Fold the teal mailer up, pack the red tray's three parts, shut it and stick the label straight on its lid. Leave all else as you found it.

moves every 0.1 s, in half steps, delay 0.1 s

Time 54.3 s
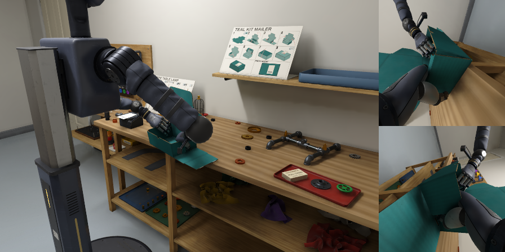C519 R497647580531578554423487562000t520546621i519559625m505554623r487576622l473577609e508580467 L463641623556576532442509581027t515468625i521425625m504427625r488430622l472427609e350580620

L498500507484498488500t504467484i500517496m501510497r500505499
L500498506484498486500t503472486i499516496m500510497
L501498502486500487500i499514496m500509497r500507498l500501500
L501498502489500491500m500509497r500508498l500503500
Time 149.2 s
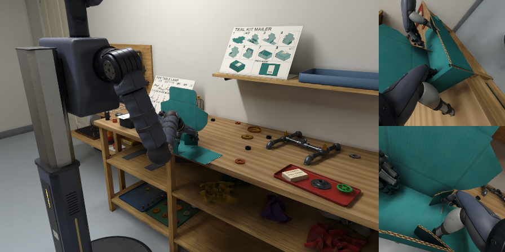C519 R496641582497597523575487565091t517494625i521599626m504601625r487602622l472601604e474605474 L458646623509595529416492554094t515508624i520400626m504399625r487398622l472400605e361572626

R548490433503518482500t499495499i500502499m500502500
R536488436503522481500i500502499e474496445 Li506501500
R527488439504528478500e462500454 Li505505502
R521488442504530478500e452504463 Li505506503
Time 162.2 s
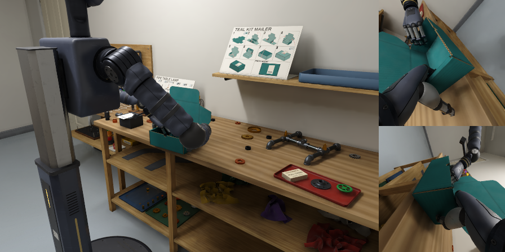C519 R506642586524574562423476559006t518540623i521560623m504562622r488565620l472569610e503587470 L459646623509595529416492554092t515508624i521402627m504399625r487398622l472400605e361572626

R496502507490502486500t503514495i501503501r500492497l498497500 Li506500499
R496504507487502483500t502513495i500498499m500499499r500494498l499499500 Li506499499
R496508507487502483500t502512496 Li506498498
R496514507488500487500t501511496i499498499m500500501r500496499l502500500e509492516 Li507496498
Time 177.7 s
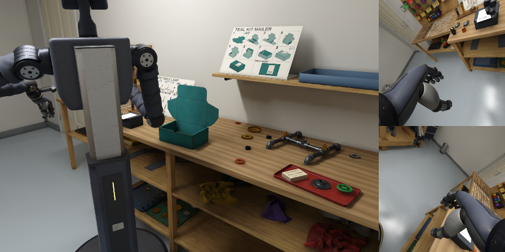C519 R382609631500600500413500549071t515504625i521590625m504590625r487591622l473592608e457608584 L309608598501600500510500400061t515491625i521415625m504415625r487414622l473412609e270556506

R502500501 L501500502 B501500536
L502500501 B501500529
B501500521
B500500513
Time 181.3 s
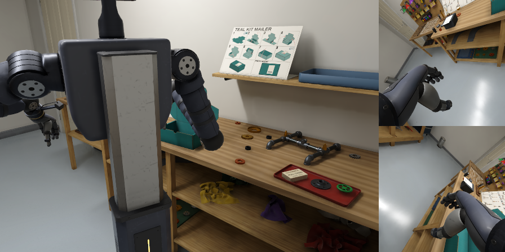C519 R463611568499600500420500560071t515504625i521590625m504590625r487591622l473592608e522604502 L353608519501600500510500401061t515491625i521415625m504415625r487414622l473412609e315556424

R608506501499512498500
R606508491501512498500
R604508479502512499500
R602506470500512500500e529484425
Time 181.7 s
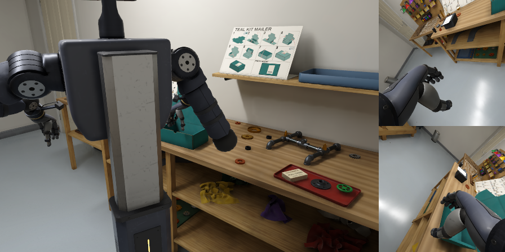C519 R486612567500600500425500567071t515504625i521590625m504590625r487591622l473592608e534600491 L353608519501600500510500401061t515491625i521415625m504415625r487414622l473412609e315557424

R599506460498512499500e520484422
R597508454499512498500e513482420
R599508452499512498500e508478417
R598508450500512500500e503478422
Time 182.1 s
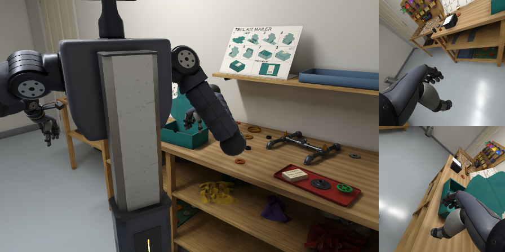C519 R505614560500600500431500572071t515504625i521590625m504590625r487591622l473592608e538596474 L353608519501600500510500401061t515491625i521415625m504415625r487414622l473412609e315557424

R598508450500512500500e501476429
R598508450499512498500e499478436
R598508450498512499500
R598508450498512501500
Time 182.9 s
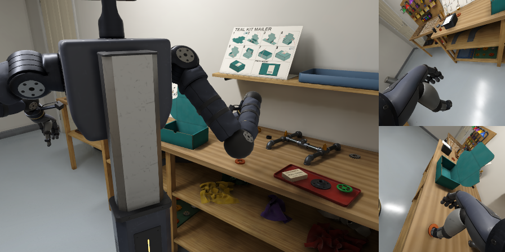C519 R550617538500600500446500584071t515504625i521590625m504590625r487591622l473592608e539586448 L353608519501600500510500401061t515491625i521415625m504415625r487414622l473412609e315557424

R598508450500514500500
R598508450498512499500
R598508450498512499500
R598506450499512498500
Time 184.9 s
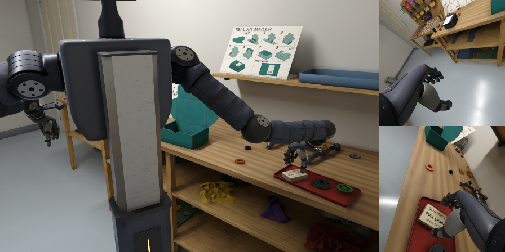C519 R611638505500600500461500592071t515504625i521590625m504590625r487591622l473592608e553576454 L353608519501600500510500401061t515491625i521415625m504415625r487414622l473412609e315557424

R496546501500494500500
R498532501
R500516500
hold
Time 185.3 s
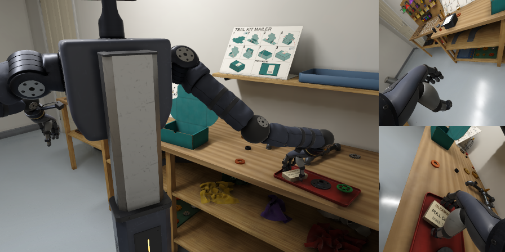C519 R610646505500600500458500591071t515504625i521590625m504590625r487591622l473592608e553578459 L354608519501600500510500401061t515491625i521415625m504415625r487414622l473412609e315557424

hold
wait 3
R501500498
hold
hold
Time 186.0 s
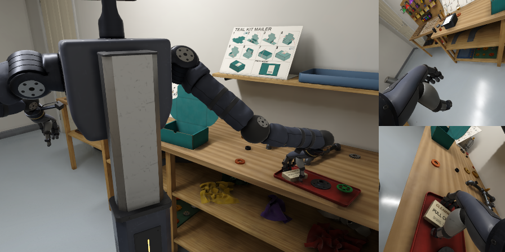C519 R610647505500600500458500591071t515504625i521590625m504590625r487591622l473592608e553578459 L353608519501600500510500401061t515491625i521415625m504415625r487414622l473412609e315557424

hold
Rt500504500i500495500m500495500r500496500l499495501
hold
Ri500495500m500495500r500496500l500496500
Rt500504500i500495500m500495500r500496500l500500499
Ri500495500m500495500r500496500l499502498
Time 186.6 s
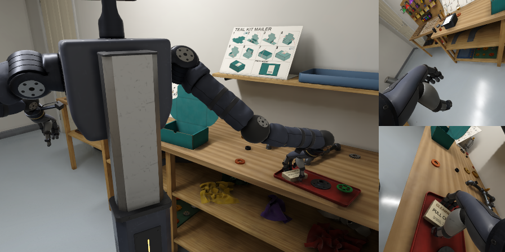C519 R610647505500600500458500591064t515507625i521586625m504586625r487587622l473584611e553578459 L353608519501600500510500401061t515491625i521415625m504415625r487414622l473412609e315557424

Rt500504500i500495500m500495500r500495500
Rt500504500i500495500m500495500r500495500
Rt500504500i500495500m500495500r500495500l500497499
Rt500499500i501500500m500495500r500495500l500494500
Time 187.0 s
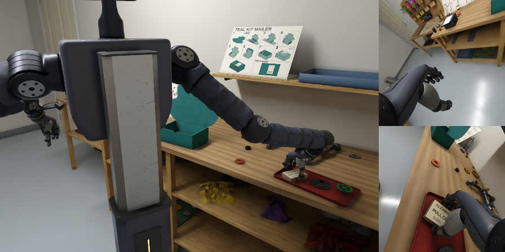C519 R610647505500600500458500591054t515511625i521580625m504580625r488581622l473585609e554578459 L353608519501600500510500401061t515491625i521415625m504415625r487414622l473412609e315557424

Rt500500499i501500500m500499500r500494500l500493500
Rt500506500i500498500r500495500l500494500
Rt500512499i499494499m500499499
Rt500515499i499493499m500497499r500498499
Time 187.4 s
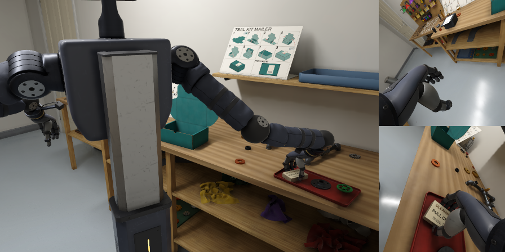C519 R610647505500600500458500591053t515510624i522579625m504578626r487575622l473577609e554578459 L353608519501600500510500401061t515491625i521415625m504415625r487414622l473412609e315557424

Rr500497499
Rt500514498i500492499m500496499l500498500
Rr500498500
hold
hold
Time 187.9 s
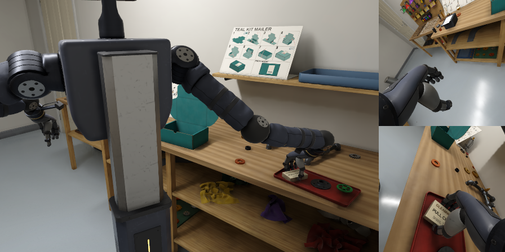C519 R610647505500600500458500591050t515513624i521578625m504577625r487575622l473574609e553578459 L354608519501600500510500401061t515491625i521415625m504415625r487414622l473412609e315557424

R500482500
R498464501
R496442501
R489426505
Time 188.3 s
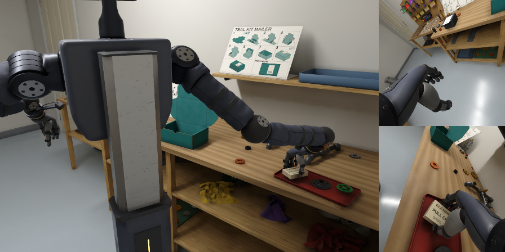C519 R610643505500600500458500591050t515513624i521578625m504577625r487576622l473574609e553577457 L354608519501600500510500401061t515491625i521415625m504415625r487414622l473412609e315557424

R475418515
R462420527
R447434540500498500500
R433450552500496500500
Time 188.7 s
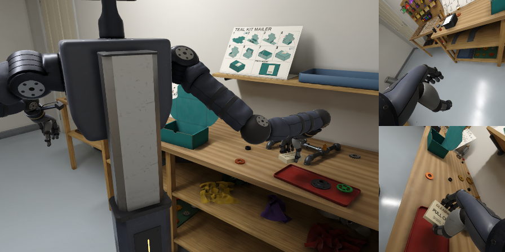C519 R605627508500600500458500591050t515513624i521578625m504577625r487576622l473574609e551575450 L354608519501600500510500401061t515491625i521415625m504415625r487414622l473412609e315557424

R426470564501494502500
R422486571501492502500
R419494574501490502500t499513499r501497499
R419496574500490500500
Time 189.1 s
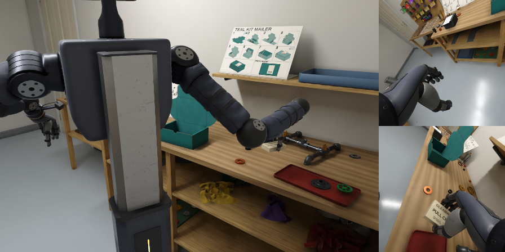C519 R588619523500600500453500588050t515513624i521578625m504577625r487576622l473574609e548577448 L353608519501600500510500401061t515491625i521415625m504415625r487414622l473412609e315557424

R420494576500490500500
R419494574501490502500e496524532
R419494574502490501500
R420494576502492499500
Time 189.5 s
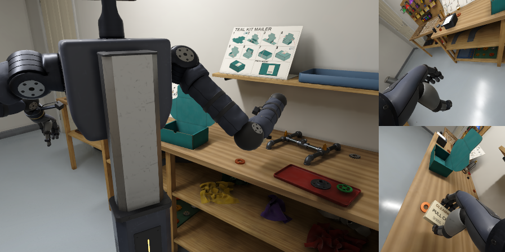C519 R571618539500600499447500585050t515512624i521577625m504577625r488575621l473574609e547581453 L353608519501600500510500401061t515491625i521415625m504415625r487414622l473412609e315557424

R420494576500492500500
R419494574500490500500
R419496574501490502500
R419494574501492502500
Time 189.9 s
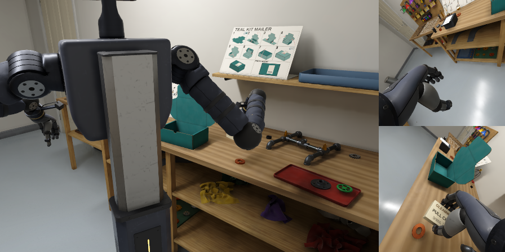C519 R553617555500600499441501581050t515512624i521577625m504577625r488575621l473574609e548585462 L353608519501600500510500401061t515491625i521415625m504415625r487414622l473412609e315557424

R419494574502490499500
R418494572502490499500
R417496573501488502500
R416496571501486502500
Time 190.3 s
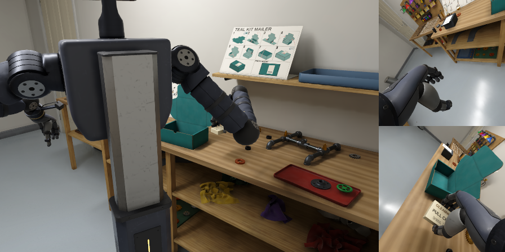C519 R538617568500600499436501577050t515512624i521577625m504577625r488575621l473574609e550587476 L354608519501600500510500401061t515491625i521415625m504415625r487414622l473412609e315557424

R415498569500484500500
R413500568502484499500r500498500e490504582
R413500568502484501500e482506584
R413504568502486501500e476504584
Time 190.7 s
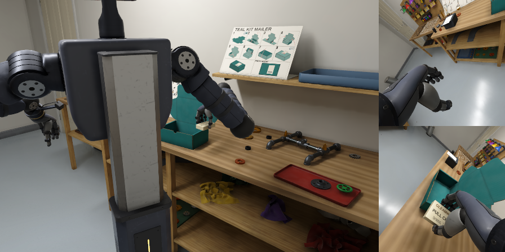C519 R517616585500600499427501568050t515512624i521577625m504577625r488575622l473574609e550587494 L354608519501600500510500401061t515491625i521415625m504415625r487414622l473412609e315556424

R415508569500488500500e470502585
R418512571500490500500
R418514572501492502500
R422516571502494501500
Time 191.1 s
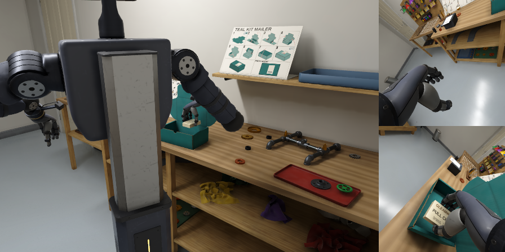C519 R500618600501600499421501562050t515512624i521577625m504577625r488576622l473574609e544587512 L354608519501600500510500401061t515491625i521415625m504415625r487414622l473412609e315557424

R437516559
R455512541502498501500
R474506520
R491500505
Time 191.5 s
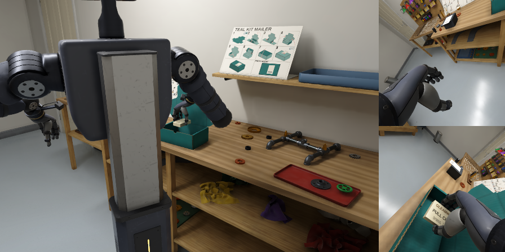C519 R487621611500600500420500560050t515512624i521577625m504577625r488576622l473574609e534588525 L353608519501600500510500401061t515491625i521415625m504415625r487414622l473412609e315557424

R500500500500500500500
R502500499
hold
R500502500
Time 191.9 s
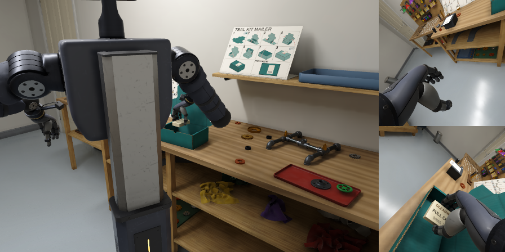C519 R487621611500600500420500560050t515512624i521577625m504577625r488576622l473574609e533588526 L354608519501600500510500401061t515491625i521415625m504415625r487414622l473412609e315557424

R500518500
R500540500
R501568502
R501586504
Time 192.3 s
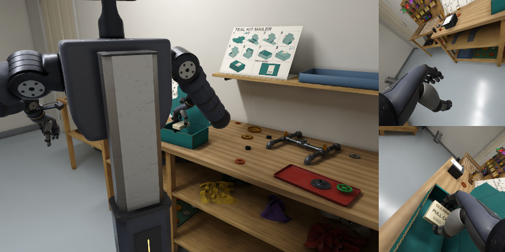C519 R487627612500600500420500560050t515512624i521577625m504577625r488576622l473574609e532589526 L353608519501600500510500401061t515491625i521415625m504415625r487414622l473412609e315557424

R501586502
R501570502
R500548500
R500528500
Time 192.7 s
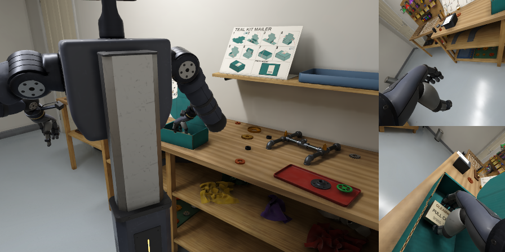C519 R487644612500600499420500560050t515512624i521577625m504577625r488576622l473574609e528592524 L353608519501600500510500401061t515491625i521415625m504415625r487414622l473412609e315557424

R500512500
hold
hold
Rt501511499i500495500m500497500r500498500
Rt500504500i500498500m500499500r500499500
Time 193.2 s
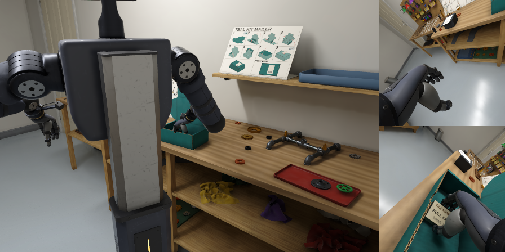C519 R487646612500600500420500560050t515512624i521578625m504577625r488576622l473574609e527593524 L353608519501600500510500401061t515491625i521415625m504415625r487414622l473412609e315557424

Rt500499500i500501500m500501500r500501500l500501500
Rt500498500i500502500m500502500r500502500l500503500
R500500500t500497500i500503500m500504500r500504500l500504500
Rt500496500i500504500m500504500r500505500l500505500
Rt500494500i500507500m500508500r500511500l500512500
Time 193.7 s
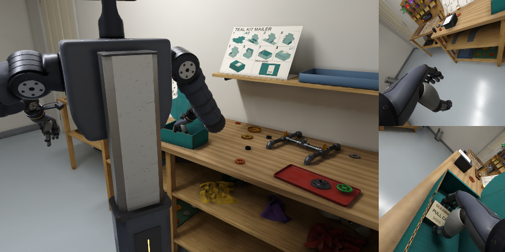C519 R487646612500600500420500560055t515510624i521580625m504579625r487578622l473577609e527593524 L353608519501600500510500401061t515491625i521415625m504415625r487414622l473412609e315557424

Rt500497500m500507500
Ri500504500l500506500
Ri500502500
hold
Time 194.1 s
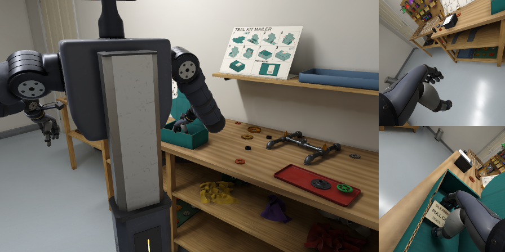C519 R487646612500600500420500560067t515505624i521587625m504587625r487588622l473588609e527593524 L353608519501600500510500401061t515491625i521415625m504415625r487414622l473412609e315557424

R502498499
R502496499
R501486498
R501472498
R501450498
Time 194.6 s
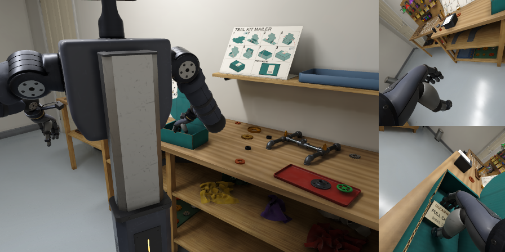C519 R487646612500600500420500560067t515505624i521588625m504588625r487589622l473588609e527593524 L353608519501600500510500401061t515491625i521415625m504415625r487414622l473412609e315557424

R499432496
R496422495e514488504
R497422497
R498436499
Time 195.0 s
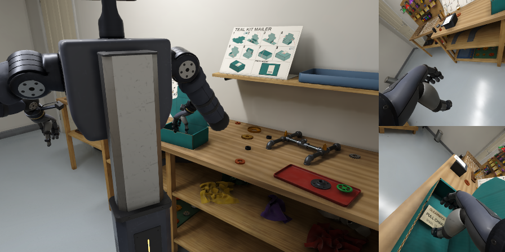C519 R487632611500600500420500560067t515505624i521588625m504588625r487589622l473588609e531590524 L353608519501600500510500401061t515491625i521415625m504415625r487414622l473412609e315556424

R499456498
R500478500
hold
R500500500
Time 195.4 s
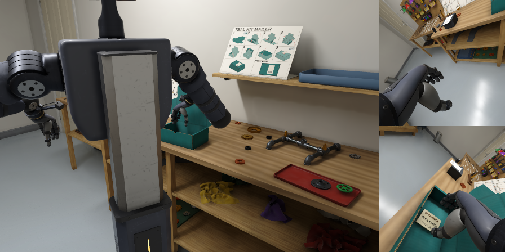C519 R487622611500600500420500560067t515505624i521588625m504588625r487589622l473588609e532588525 L353608519501600500510500401061t515491625i521415625m504415625r487414622l473412609e315556424

hold
R503500497t500505500i500496500m500496500r500496500l500497500
R517496485500502500500i500495500m500495500r500490500l499495500
R533490470500506500500t500505500m500495500r500495500l499495500
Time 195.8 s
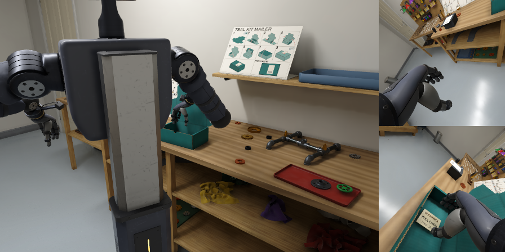C519 R488622611500600500420500560063t515508624i521586625m504586625r487587622l473586609e533588525 L353608519501600500510500401061t515491625i521415625m504415625r487414622l473412609e315556424

R555484451500510500500t500505500i500495500m500495500r500495500l500496500
R572478438500514500500i500495500m500495500l500498500
R579480434500518500500t500504500r500497500e548500420
R578482437500522500500t500504500m500499500e536502419
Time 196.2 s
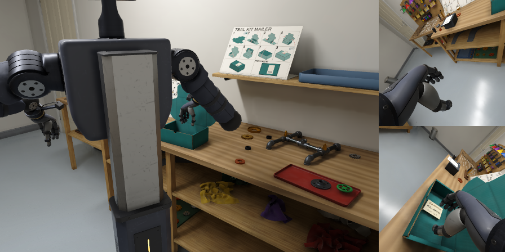C519 R500618600500600500425500566052t515513624i521580625m504579625r488580622l473581609e542588515 L354608519501600500510500401061t515491625i521415625m504415625r487414622l473412609e315556424

R573488440498526501500t500502500m500499500
R568490446498528501500t500503500i500498500m500499500
R565496451498532501500t500499500i500499500m500499500
R564498453499536498500t500499500
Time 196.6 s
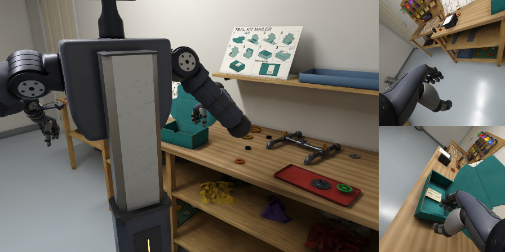C519 R515616588499600500439500580047t515516624i521578625m504578625r488579622l473581609e548588498 L353608519501600500510500401061t515491625i521415625m504415625r487414622l473412609e315556424

R562500454499538498500t500499500i500501500m500501500
R562502454500536500500
R563502451498534501500
R568502446498532501500
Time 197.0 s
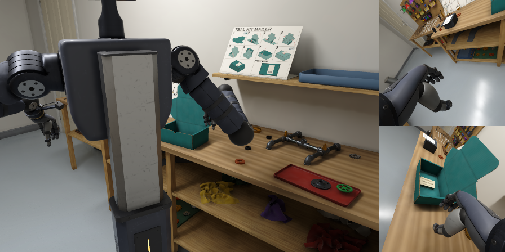C519 R529616578499600500463499593048t515515624i521578625m504579625r487579622l473581609e547590483 L353608519501600500510500401061t515491625i521415625m504415625r487414622l473412609e315556424

R573502440499528498500
R575504435499526498500
R578504430500524500500e479498433
R580504428500522500500
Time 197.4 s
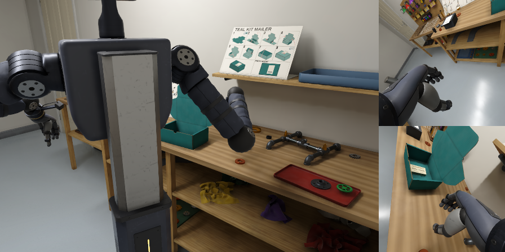C519 R545616565500600500483500599048t515515624i521578625m504579625r488579622l473581609e545590468 L354608519501600500510500401061t515491625i521415625m504415625r487414622l473412609e315556424

R582504428500520500500
R582504428498520499500
R582506428498522499500
R582506428500522500500
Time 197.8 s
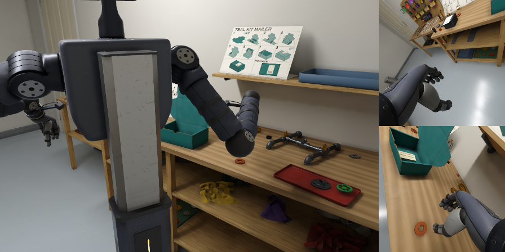C519 R562617549500600500499500600048t515515624i521578625m504579625r487579622l473581609e541588454 L353608519501600500510500401061t515491625i521415625m504415625r487414622l473412609e315557424

R582504428500522500500
R582504428500520500500
R582504428500520500500
R582504428500522500500
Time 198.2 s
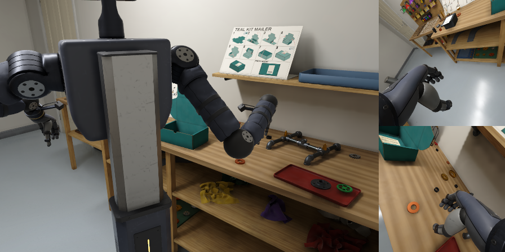C519 R580618534499600500514500599048t515515624i521578625m504579625r487579622l473581609e538585445 L353608519501600500510500401061t515491625i521415625m504415625r487414622l473412609e315557424

R582504428499522498500e495490483
R582504428498522499500e498490486
R582504428498522501500
R582504428500522500500
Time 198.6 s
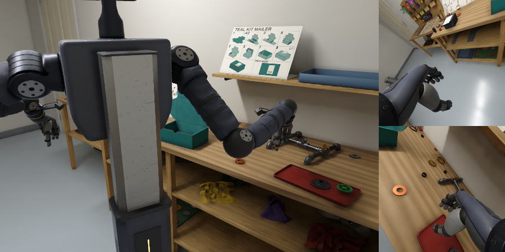C519 R597619519499600500530500595048t515515624i521578625m504579625r487579622l473581609e537582441 L353608519501600500510500401061t515491625i521415625m504415625r487414622l473412609e315557424

R583504427499520498500
R582506428499520498500
R580510430499520498500
R577518435500518500500
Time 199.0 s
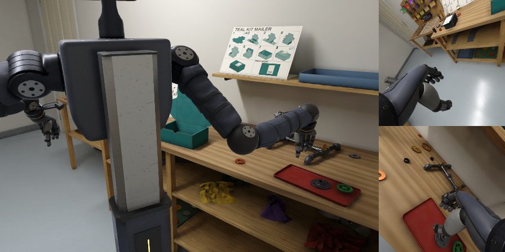C519 R615620503499600500544500590048t515515624i521578625m504579625r488579622l473581609e539578439 L353608519501600500510500401061t515491625i521415625m504415625r487414622l473412609e315557424

R571536443500514500500
R565552451499508498500
R549554466
R533542478
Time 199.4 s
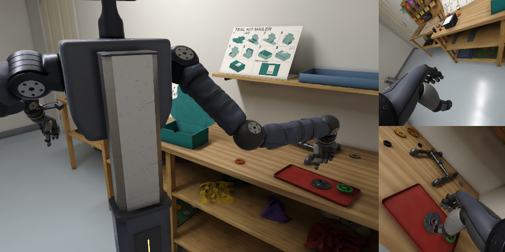C519 R629628492499600501552500586048t515515624i521578625m504579625r487579622l473581609e545577443 L354608519501600500510500401061t515491625i521415625m504415625r487414622l473412609e315557424

R516524489
hold
hold
hold
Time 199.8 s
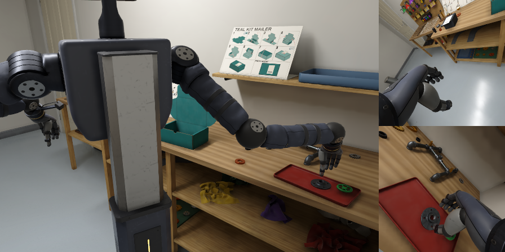C519 R632633490500600500552500586048t515515624i521578625m504579625r487579622l473581609e547577446 L353608519501600500510500401061t515491625i521415625m504415625r487414622l473412609e315557424

R502518499
R502536501
R502552501
R501556502
